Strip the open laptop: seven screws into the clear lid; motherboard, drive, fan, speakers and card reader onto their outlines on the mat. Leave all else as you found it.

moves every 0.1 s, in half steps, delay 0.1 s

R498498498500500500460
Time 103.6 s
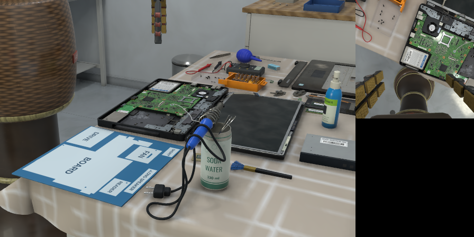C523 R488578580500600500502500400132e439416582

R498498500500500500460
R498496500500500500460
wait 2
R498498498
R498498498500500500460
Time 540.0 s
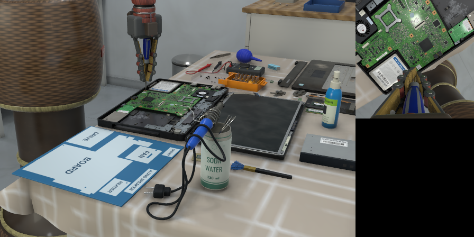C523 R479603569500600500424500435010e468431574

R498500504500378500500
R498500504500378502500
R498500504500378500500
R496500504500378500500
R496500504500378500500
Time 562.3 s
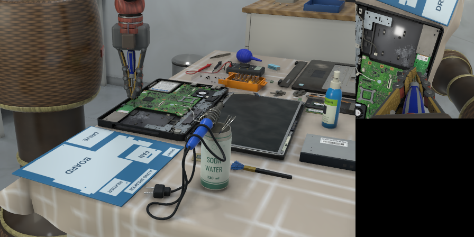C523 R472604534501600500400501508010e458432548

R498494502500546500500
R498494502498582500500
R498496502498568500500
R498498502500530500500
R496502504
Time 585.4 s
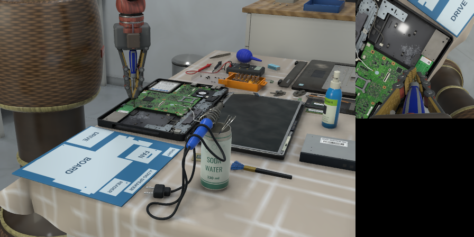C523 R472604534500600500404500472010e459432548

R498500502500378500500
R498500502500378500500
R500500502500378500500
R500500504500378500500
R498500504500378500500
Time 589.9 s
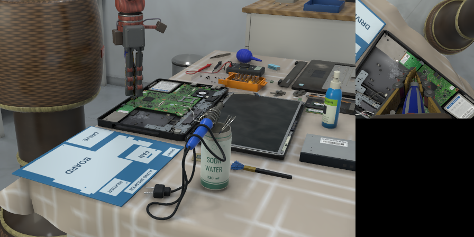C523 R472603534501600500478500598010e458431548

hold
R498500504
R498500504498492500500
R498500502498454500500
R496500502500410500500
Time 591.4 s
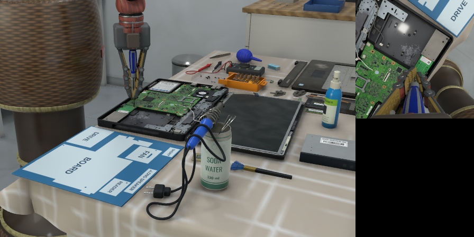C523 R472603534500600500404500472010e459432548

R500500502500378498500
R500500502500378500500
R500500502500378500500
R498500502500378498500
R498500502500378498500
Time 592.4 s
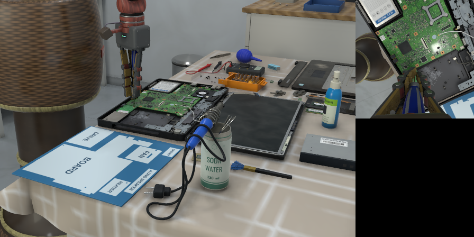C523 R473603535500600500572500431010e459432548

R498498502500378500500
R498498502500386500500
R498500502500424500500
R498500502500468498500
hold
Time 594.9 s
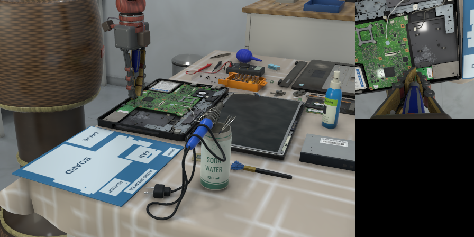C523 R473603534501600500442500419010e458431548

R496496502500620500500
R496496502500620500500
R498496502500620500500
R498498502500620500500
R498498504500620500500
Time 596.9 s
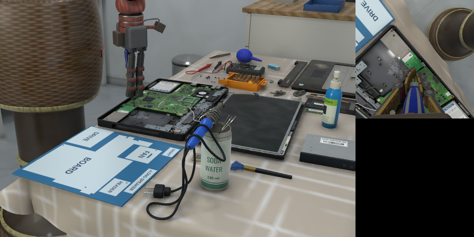C523 R472603534500600500443500582010e459432548

R498498500500380498500
R498498500500388500500
R498498502500428500500
R500498502500470500500
hold
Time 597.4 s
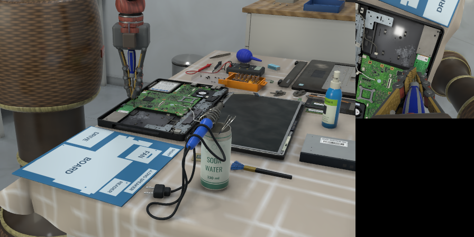C523 R472603534500600500400500503010e459432548

hold
hold
hold
R498498500500492498500
R500498500500454498500
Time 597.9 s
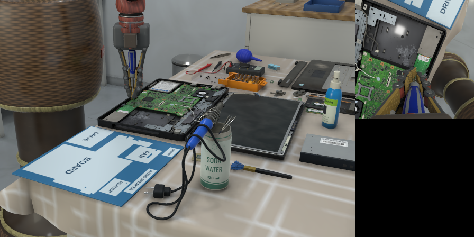C523 R472603534500600500400500501010e459432548

R500498500498412500500
R500498502498386500500
R500498502500380500500
R498498502500380500500
R498498502500380500500
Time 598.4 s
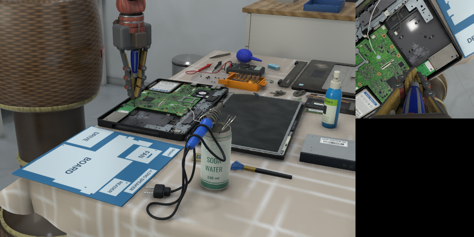C523 R473603534500600500432500427010e459432548

R498498502500380500500
R500498502500388500500
R500498502500428500500
R498498502500470500500
hold
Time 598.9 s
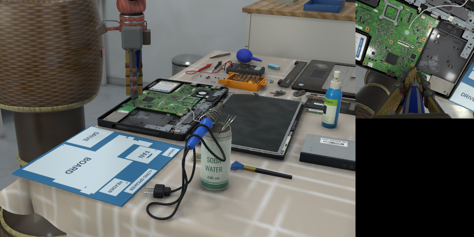C523 R473603534500600500509500400010e459432548

hold
hold
R498498504500454500500
R498498504500408500500
R498498504500382500500
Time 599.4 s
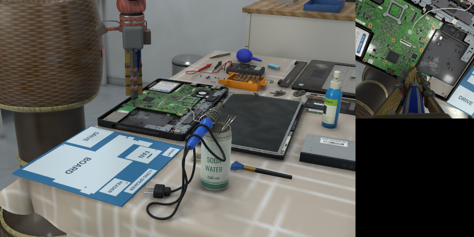C523 R473603534500600500520500402010e459432548

R498498504500380500500
R498498504500380500500
R498498502502380500500
R498498502502380500500
R496498502500388498500
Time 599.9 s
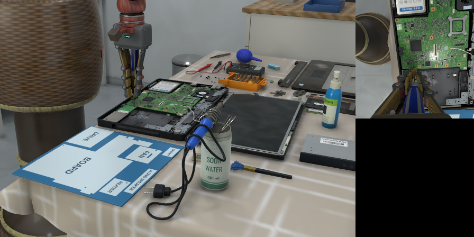C523 R473603535500600500597500477010e459432548

R496498502500426498500
R498498502
hold
hold
hold
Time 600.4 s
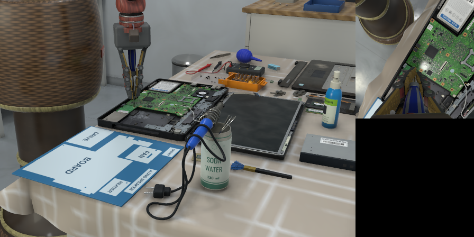C523 R472603535500600500598500520010e459432548

hold
hold
R498496502
R500492502
R500492500
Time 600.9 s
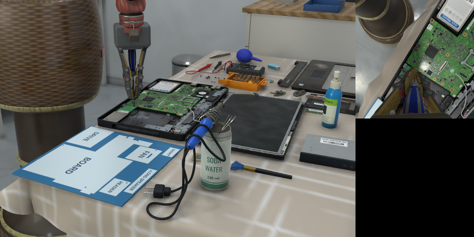C523 R472603535500600500598500520010e459431548

hold
hold
hold
R498498502
R498498502500506500500
R498498502500542500500
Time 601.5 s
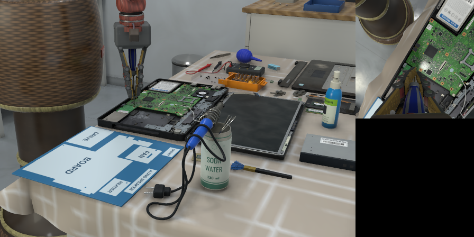C523 R473603535500600500598500520010e459431548

R500496502500582500500
R500496500500606500500
R500496500500610500500
R498498500500610500500
R498498500500610500500
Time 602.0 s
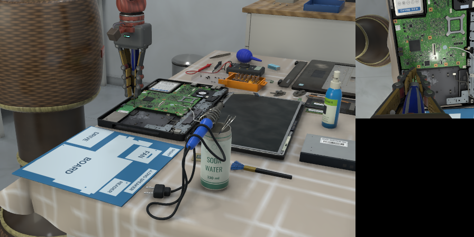C523 R473603534500600500579500439010e459431548

R498496500500610500500
R498496500500610500500
R498496502500610500500
R498496502500610500500
R498496502500610500500
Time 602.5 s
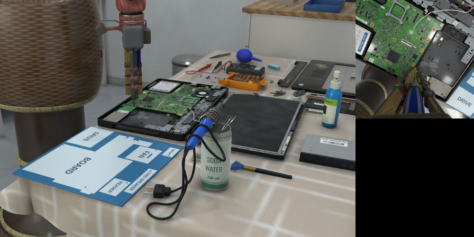C523 R473603534501600500505500400010e459431548

R496498500500610502500
R496498500500612500500
R498496500500612500500
R498496502500610500500
R498496502500610500500
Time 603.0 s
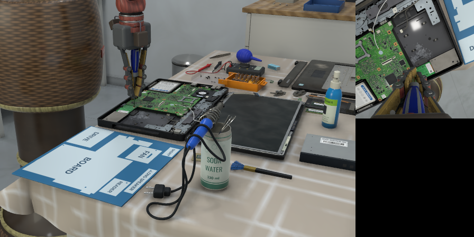C523 R473603534500600500415500447010e458431548

R496498502500610500500
R496496502500612500500
R496496502500612500500
R498496504500610500500
R498498504500610500500
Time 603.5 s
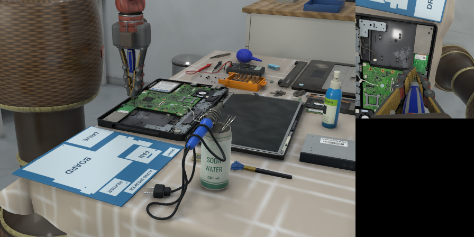C523 R472603534500600500408500540010e458431548

R498496502500610500500
R498496502500610500500
R498496502500610500500
R498498504500610500500
R498498504498604500500
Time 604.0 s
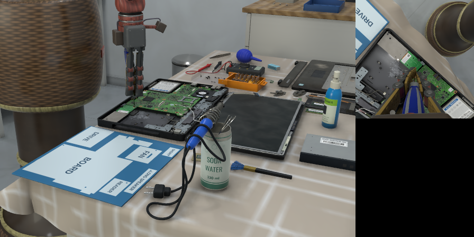C523 R472603534500600500472500596010e458431548

R498498504498568500500
R500500502500528500500
hold
R498500500500492500500
R498498500500454500500
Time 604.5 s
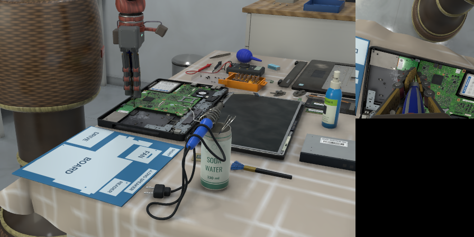C523 R472603534500600500510500600010e459432548

R496498502500410500500
R498498502500386500500
R498498502500380498500
R498498500500380500500
R498498500500380500500
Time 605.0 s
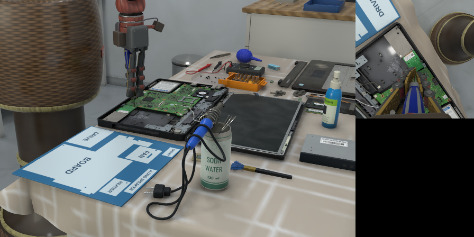C523 R472603534500600500434500575010e459432548

R498498500500382500500
R498498500500388500500
R498498500500426500500
hold
hold
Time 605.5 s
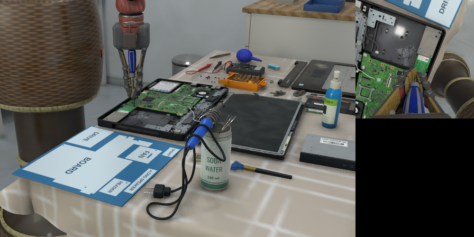C523 R472603534500600500400500501010e459432548

hold
hold
hold
R500498502500454500500
R500498502500408500500
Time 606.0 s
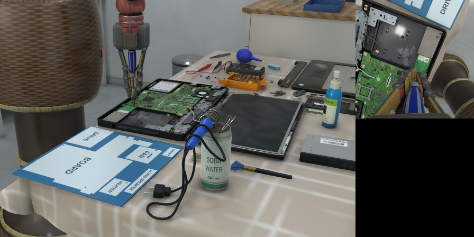C523 R472603534500600500400500499010e459432548

R500498502500382498500
R500498502500380498500
R500498502500380500500
R500498502500380500500
R500498502500380500500
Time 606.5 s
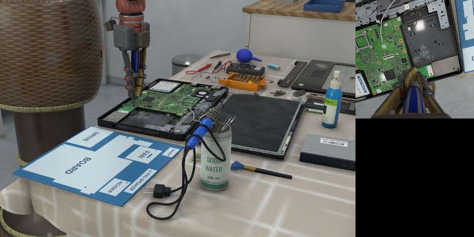C523 R473603534500600500449500414010e459432548

R500498502500388500500
R500498502500428500500
R498498502500470500500
hold
hold
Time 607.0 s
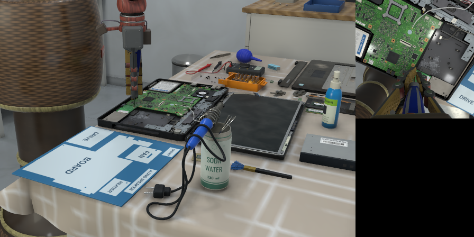C523 R473603534500600500510500401010e459432548

hold
hold
R498498502500492500500
R500498502500454500500
R500498502500412498500
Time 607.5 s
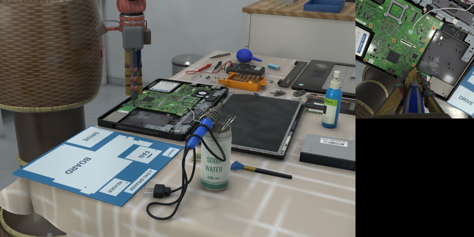C523 R473603534500600500521500402010e459432548

R498498502500386498500
R498498502500380500500
R498498502500380500500
R498498502500380500500
R496498502500380498500
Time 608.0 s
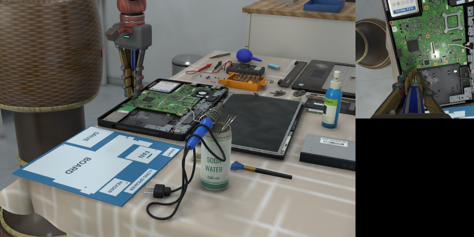C523 R473603535500600500595500467010e459432548

R496498502500388498500
R498496502500428500500
R498496502500470500500
hold
hold
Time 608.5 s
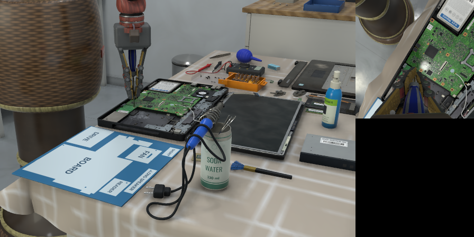C523 R472603535500600500598500520010e459432548

hold
R501466490500512500500
R502438472500526500500
R504436434500556500500
R503460404500582500500
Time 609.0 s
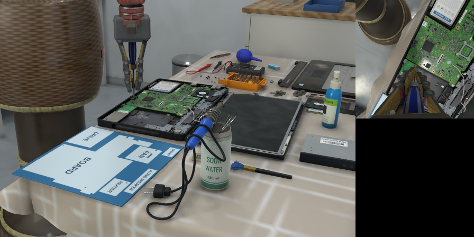C523 R473595529500600500600500501010e453426550

R504474384500598500500
R507478380500602500500
R507476382498602500500
R506474384498600502500
R504472386498600502500
